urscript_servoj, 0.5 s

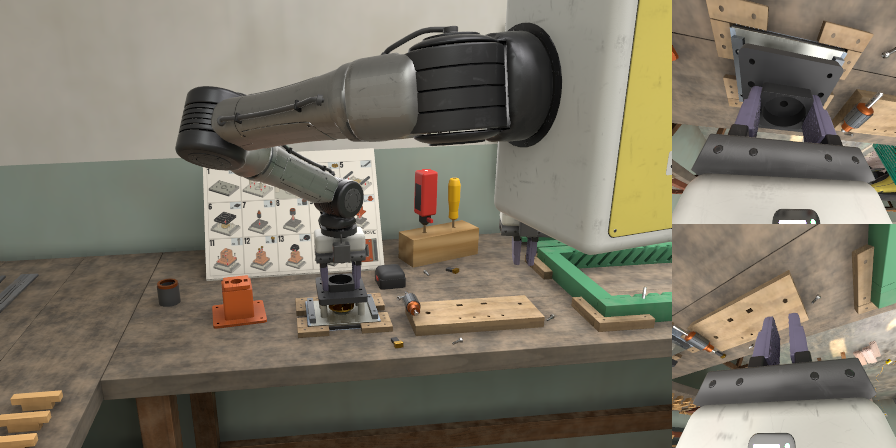R joints 75 37 -109 118 66 -72 116, 389 -128 119, 0 0 -100, -48 -88 0, 15. L joints 79 40 -115 97 76 -60 50, 494 217 79, 0 0 -100, -22 -98 0, 50. Torso joints 484. Base. Camera -525 550 564, 90 -29 -32, -31 -95 -2
servoj([1.3177, 0.6380, -1.8951, 2.0574, 1.1547, -1.2587, 2.0165]) # right
rq_move(214) # right
servoj([1.3803, 0.6902, -2.0013, 1.6870, 1.3338, -1.0454, 0.8734]) # left
rq_move(119) # left
set_torso([0.484])
set_base([0.000, 0.000, 0.0000])

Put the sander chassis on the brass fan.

servoj([1.3660, 0.6814, -2.0042, 1.6769, 1.3133, -1.0361, 0.8843]) # left
rq_move(145) # left
set_base([0.000, 0.000, 0.0002])
